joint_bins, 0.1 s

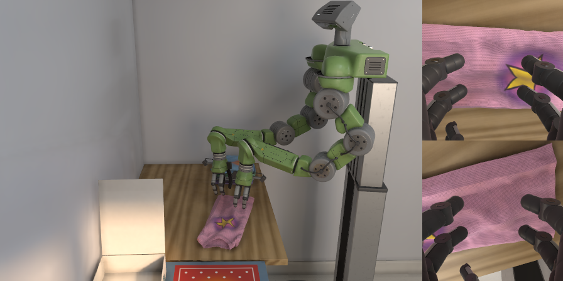R joints -23 4 51 44 137 130 -96, 496 -3 96, -10 3 -99, -30 -96 0, 57, tips 18 -36 147, 18 36 147, -18 37 146, -18 -37 147. L joints -17 -40 70 73 39 -120 -37, 405 103 95, 10 -1 -99, 9 100 0, 57, tips 19 36 147, 18 -36 147, -18 -36 147, -18 36 147. Torso joints 784. Base. Camera 309 1628 910, 14 -93 -33, -99 -14 -1

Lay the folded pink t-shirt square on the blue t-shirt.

128 128 128 128 128 128 128 116 128 128 128 128 128 128 128 128 128 128 128 128 124 129 128 127 127 128 129 116 128 128 128 128 128 128 128 128 128 128 128 128 128 130 127 131
